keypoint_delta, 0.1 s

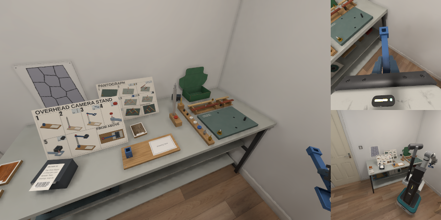R 564 430 217, 32 72 62, 89 0 -45, 19. Base. Head 42 36. Camera 635, 0 59 81, 100 0 0

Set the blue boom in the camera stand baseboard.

R483503507518500491483500509 B497500499 E499500
